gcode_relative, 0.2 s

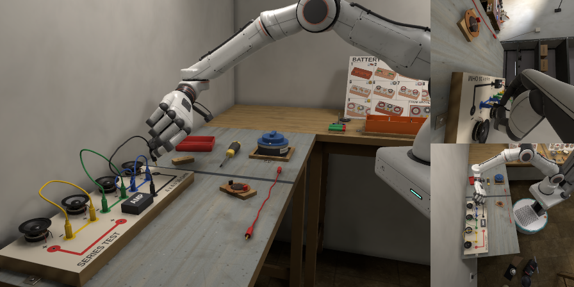R 777 -149 898, 70 30 -64, -31 94 9, 0, tips 25 51 155, 26 77 157, 9 64 89, -15 61 79, -32 59 72. Base. Camera 641 865 1232, -4 -96 -29, -100 4 -2

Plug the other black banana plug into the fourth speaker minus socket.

G91 G1 X4.8 Y-16.1 Z-12.5 A-0.1 B-0.2 C-0.1 S0.3
M100 (thumb) -1.0 -2.3 1.1
M100 (index) -0.8 2.3 1.5
